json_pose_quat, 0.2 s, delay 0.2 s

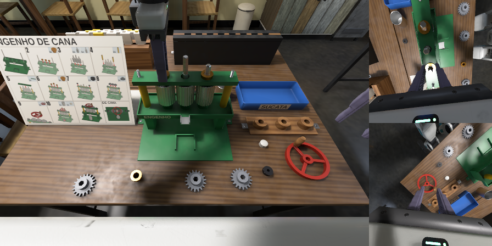R 334 -365 233, 0 0 -100, 77 64 0, 41. L 501 58 235, 0 0 -100, -100 -1 0, 33. Base. Head 0 55. Camera 142 0 508, 57 0 -82, 0 -100 0
{"right": {"position": [0.334, -0.365, 0.233], "rotation": [0.001, -0.423, -0.906, -0.001], "gripper": 0.041}, "left": {"position": [0.501, 0.058, 0.235], "rotation": [0.000, -0.709, 0.705, -0.001], "gripper": 0.033}, "base": [0.000, 0.000, 0.000], "head": [0.000, 0.961]}

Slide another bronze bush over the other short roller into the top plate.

{"left": {"position": [0.501, 0.059, 0.228], "rotation": [0.001, -0.709, 0.705, 0.000], "gripper": 0.000}}
